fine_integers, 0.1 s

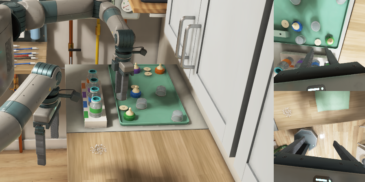R 375 -281 183, 0 0 -100, 0 -100 0, 128. L 530 251 93, 0 0 -100, 51 -86 0, 49. Base. Camera 716 -1343 1052, -6 86 -51, 99 12 8
37485,-28117,18318,-31404,12,40,12800,53008,25125,9311,30271,8362,-78,4890,0,0,0

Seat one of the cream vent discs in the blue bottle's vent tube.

37489,-28133,18327,-31411,12,46,12800,54568,26872,7617,30726,6607,76,4890,-9,-21,-3
